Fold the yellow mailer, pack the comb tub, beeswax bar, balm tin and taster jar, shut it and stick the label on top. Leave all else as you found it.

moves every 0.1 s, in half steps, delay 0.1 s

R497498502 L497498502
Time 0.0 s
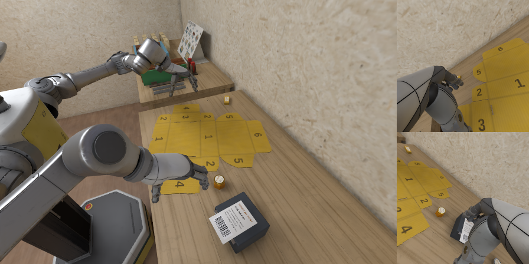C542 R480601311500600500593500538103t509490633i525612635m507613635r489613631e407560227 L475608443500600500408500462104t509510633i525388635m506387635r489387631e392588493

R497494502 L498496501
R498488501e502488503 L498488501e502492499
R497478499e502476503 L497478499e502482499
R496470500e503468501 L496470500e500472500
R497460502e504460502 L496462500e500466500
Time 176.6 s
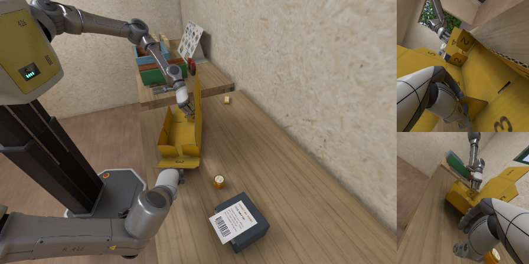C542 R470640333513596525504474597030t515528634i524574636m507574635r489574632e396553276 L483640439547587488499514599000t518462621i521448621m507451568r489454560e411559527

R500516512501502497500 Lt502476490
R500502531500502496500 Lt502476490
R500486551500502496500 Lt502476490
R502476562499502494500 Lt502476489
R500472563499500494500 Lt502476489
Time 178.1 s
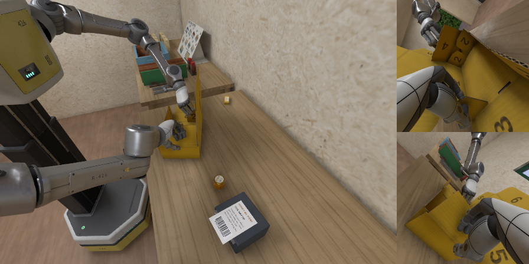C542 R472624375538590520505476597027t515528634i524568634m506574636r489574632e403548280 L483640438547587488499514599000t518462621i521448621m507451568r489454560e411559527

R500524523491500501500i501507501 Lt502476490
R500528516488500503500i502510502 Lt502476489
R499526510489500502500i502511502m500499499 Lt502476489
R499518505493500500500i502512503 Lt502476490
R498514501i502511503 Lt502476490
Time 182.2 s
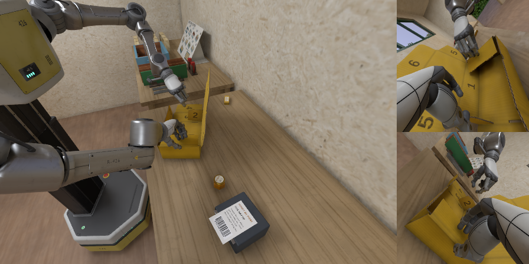C542 R472629380538592512505485599029t515528634i525573636m507573635r489574632e412543287 L474622438540592494459523588019t516474622i518425624m507453580r489457571e411542534

Rt500502500 L487486498490466511500e506498494
L487486498490466511500e508496493
L487486498491466508500
Ri500499499 L487488498491466508500
L486488499489466509500
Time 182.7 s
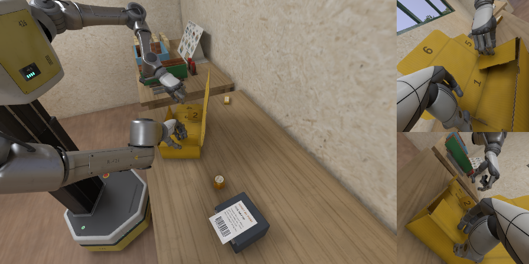C542 R472629380538592512505485599029t515528634i525573636m507573635r489574632e412543287 L470619438532595497429526566019t516474622i518425624m507453580r489457571e411543534

L486488499490468511500
Rt500501500i500498500 L487486498492468510500e511504487
L487486498491466508500e511506487
L487488498491466508500e511508487
L486488499490466511500
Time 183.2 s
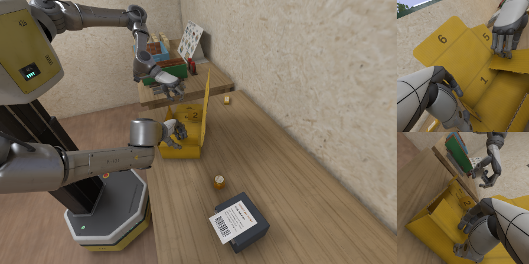C542 R472629380538592512505485599029t515528634i525574635m507573635r489574632e412543287 L467616438525597496412524541019t516474622i518425624m507453580r489457571e412545532

L490488499493474509500
L495494499498488504500
hold
hold
hold
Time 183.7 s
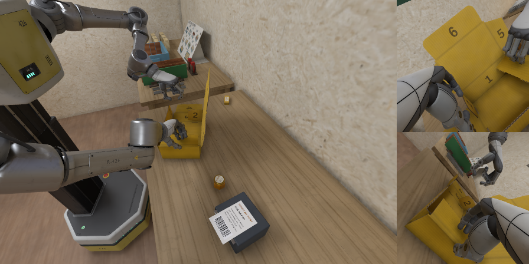C542 R472629380538592512505485599029t515528634i525574635m507573635r489574632e412543287 L465614438520598495405521522019t516474622i518425624m507453580r489457571e413546530

Ri500498500
L496496500
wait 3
Lt500501502i499496501m500500502
Lt497513508i499480503m499496513r500500506
Lt494532510i502456499m498470536r498488531
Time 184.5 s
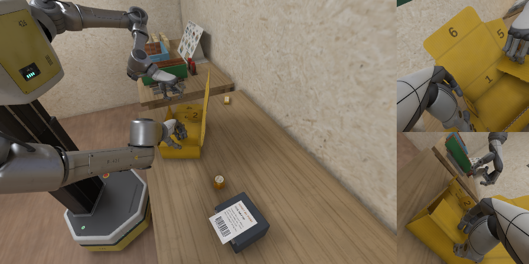C542 R472629380538592512505485599029t515528634i525574635m507573635r489574632e412543287 L465614438520598495405521523022t515475624i517422624m507453582r489457571e413546530

Lt492549500i507445489m499433536r497448549
Lt493550484i508457485m501416515r497414533
Lt496533483m502438495r498421504
Lr503458490
Lm500491495r503484492
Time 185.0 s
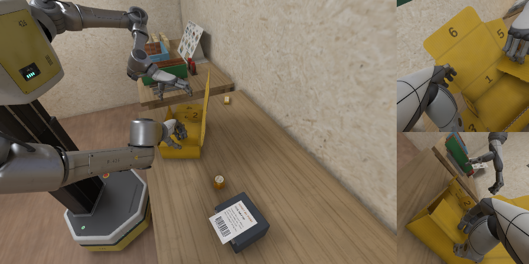C542 R472629380538592512505485599029t515528634i525574635m507573635r489574632e412543287 L465614438520598495405521523104t506533622i525359612m507360614r486366614e413546530

Lr503491494
Lt500502497i500499500
hold
L500506500496494500500t500499500i500503503m500503503r500504505
L501516497488484503500t501495504i500507507m500507507r500509508
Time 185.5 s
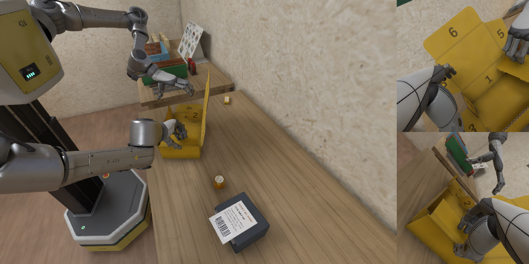C542 R472629380538592512505485599029t515528634i525574636m507573635r489574632e412543287 L465615438520598494404521521104t506539615i525358613m506358613r489358610e413547530

Rt500501500 L501524497484478505500t501492507i500510509m500509509r500511510
L501526497483476506500t501490509i500511509m500510509r500511509
L502528496483476506500t501489508i500506505m500510509r500505504
L501530497483476506500t500495504i500505504m500505504r500505504e496534489
L501538497486482504500i500504503m500503502
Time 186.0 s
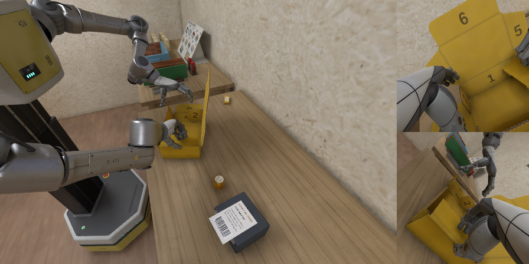C542 R472629380538592512505485599029t515528634i525573636m507573635r489574632e412543287 L466621436517597484401517498104t507526625i525370624m506372626r489371621e411555529

L503554498
L508550498t500499500m500501501
L515526498t500498500
L516510500t499500500i500502501m500501501
L513508499t499493503i500506503m500504501e508498490
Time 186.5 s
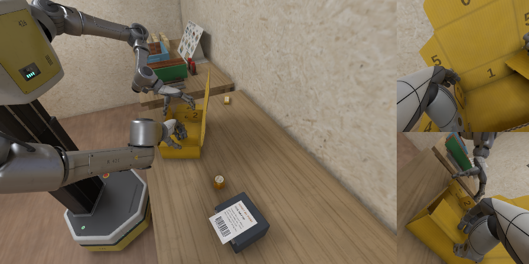C542 R472629380538592512505485599029t515528634i525573636m507573635r489574632e412543287 L469632436517597480402516492104t507524626i525374626m506374627r489374623e410564526

L506508499500498500500t500499500i501500500m501500500
Ri500499499 L499506498501494497500t500499499i500498499m500499499
L494508494501488497500t499501500i500499500m500500501r500503502
L493508488501478495500t499495502i500503501m500503501r499500500
L491510485501474495500t499493503i500506503m500506503r500504503
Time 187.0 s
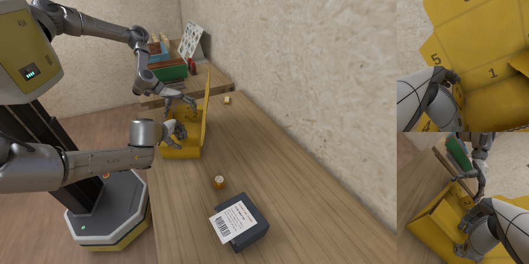C542 R472629380538592512505485599029t515528634i525574635m507573635r489574632e412544287 L470634435520596482403518485104t507523627i525376627m507373627r489375624e411566523

L491512485501476495500t499496501i500503501m499505502r500506504
Ri500498500 L493508485501480495500t499499500i500501501
Ri500498501 L494504490501482495500t499499500e508522467
L493504492501486497500t499500500
L494504494502490499500t499501499r501503501
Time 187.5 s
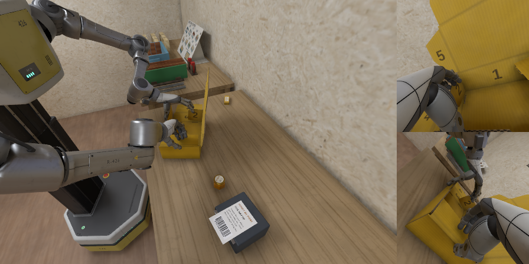C542 R472629380538592512505485599029t515528634i525574636m507573635r489574632e412543287 L468636431529595488409523466104t508519629i525380629m507378629r488379628e412576513

L496502498502494499500t500499500i500502502m499503503
Lt499501499i500496498m499497499r501496496
Lt499502499r500494495
Ri500499499 Li500496497m499496497
hold
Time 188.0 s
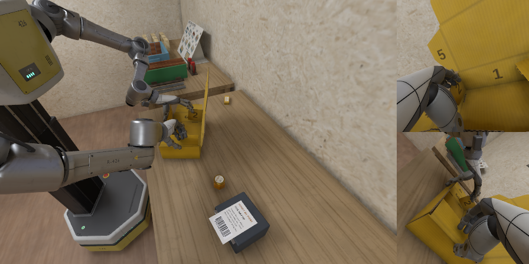C542 R472629380538592512505485599029t515528634i525573636m507573635r489574632e412543287 L468636431529595489410524464104t508521627i525376628m507376628r488375624e412577511

Lt500501499
Li500499500
L498492501
Rt500500499 L499478503t500501500
L500474507498506501500t500502500
L502482511498516504500
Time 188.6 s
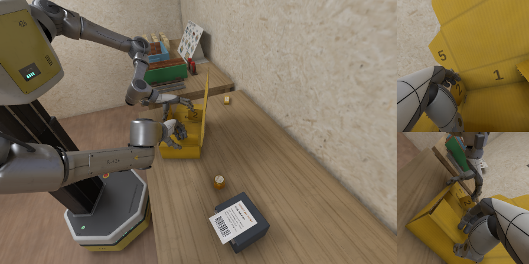C542 R472629380538592512505485599029t515528634i525574635m507573635r489574632e412543287 L468634431529595489410524464104t507522627i525375627m506374627r488373623e412576512

Rt500499501 L504492514499518505500
Rt500504500i500497500m500499500
Rt500507499i500497499r500495500
R497498499500500500500t500507499i500496500m500498500r500494500
Rt500507499i500496499
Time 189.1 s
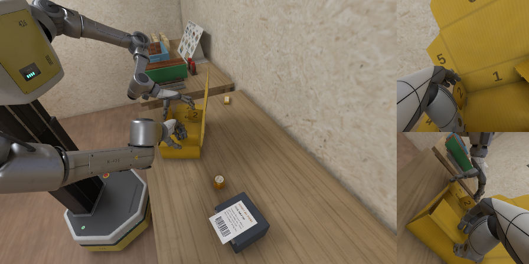C542 R472629380538592512505485599028t515528634i525574635m507573635r489573632e412544287 L469632433525596486406521473104t507524626i525375627m506374627r488373623e412572517

Rt500506499i500496499m500498500r500497500
Rt500505499i500496499m500498500r500498500
Rt500505499
Rt500504499i500496500r500499500
Rt500504499m500499500r500499500
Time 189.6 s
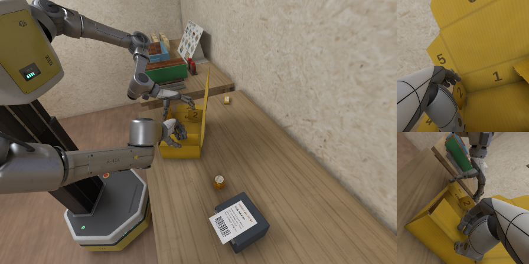C542 R472629380538592512505485599022t516532634i525571635m507570635r489567632e412543287 L469632433525596486406521473104t507524626i525375627m506374627r488373623e412572517

Rr500498500 Lt500499499i500500499
R496506498t500502500 L500498507499508503500
R495508496t500501500i500497499 L501496518500520504500
R495508496498498501500t499500500i500498499 L504494523499526505500
R496508498 L505494520497526507500t500503499
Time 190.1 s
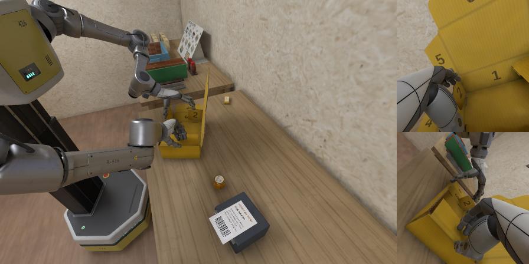C542 R472629380538592512505485599020t516533634i525571635m507569635r489565632e412544287 L469632435522596484403519482104t508520627i525375626m506374627r488373623e410568523

Rt500499500 L504496514498518504500t499504499
Ri500499500m500501500
L498498501
Lt500501500
hold
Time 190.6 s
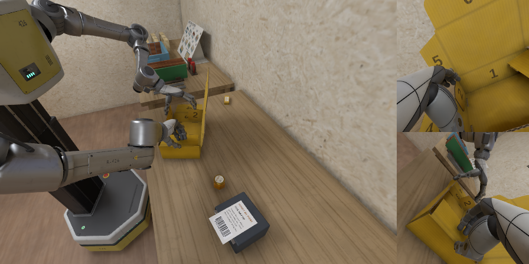C542 R472629380538592512504485599021t516532633i525571635m507569635r489565632e412544287 L470632437518597481402516492104t507523626i525375626m506374627r488373623e409565526

Rt500499500
L498502501
L498508501
Rt500499501 L498510501e504500495
L497508499
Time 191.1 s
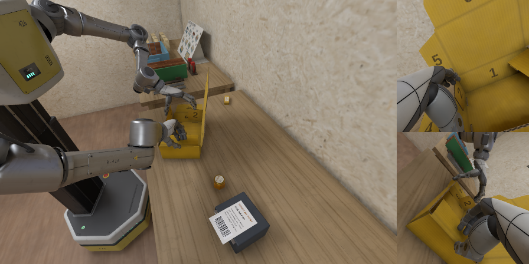C542 R472629380538592512504485599022t515531633i524571635m507570635r489565632e412544287 L469633437518597481402516492104t507524626i525375626m506374627r488373623e409565526

L497506495500492500500
L494508490501482497500
L493510485501476495500
L493510485501476495500
L492508486501478495500m499504502
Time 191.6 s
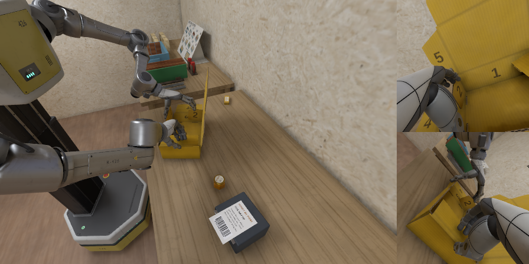C542 R472629380538592512504485599023t515531634i525571635m507570635r489565632e412544287 L469635435523596484404520479104t507524626i525375626m507371626r488373623e410570522

L491510489502478496500t500499500m499505502
L493508492502482496500
L494506494501488497500m499506502e505512478
L495504496500494500500m499506502
Lm499506502
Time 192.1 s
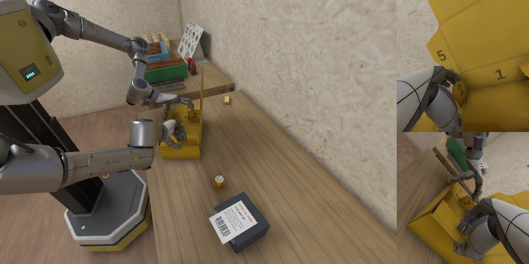C542 R472629380538592512505485599024t515530634i525571635m507570635r489565632e412544287 L468636433530595489410524465104t507523626i525375626m507372626r488373623e410577514

L498502501m499506502
Lm499506502
Lt500501500
R497510499496502500500
R495518499489502502500
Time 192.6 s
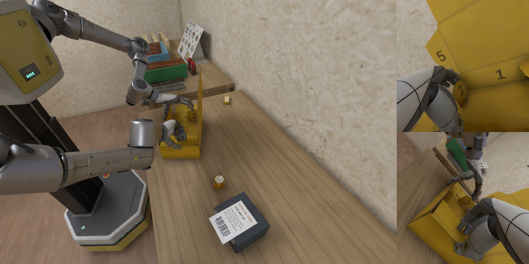C542 R472630380538592511505486599024t515530634i525572635m507570635r489565632e412543288 L468636432530595490410525465104t507524626i525375626m507374627r488373623e411577513

R493526500483502503500 Lm499505502
R497528502479500501500
R499532503478500502500t500498500i500502500m500503500r500509500
R499536503478500502500t500501500m500500501r500504500 Lm498505502
R500528500484500500500t501505500m500496500r500494500 Lt500499500
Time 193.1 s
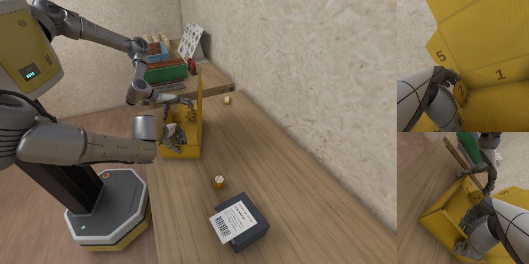C542 R471637380537593496506502600026t515530634i524573635m507571635r489570632e421535297 L468636433530595489410525465104t507524626i525375626m507374627r488373623e411577513

R501512497496500498500t501506500i501500500m500500501r500494500
R500502496503500498500t501505500m500501500r500495500
R499500494505500497500t501509497i500495499m500497499r500502499
R500502496505500497500t502522491i498486496m500490496r500501499
R501502497505500497500t504533484i497479493m499486494r500499499 Lm500505501
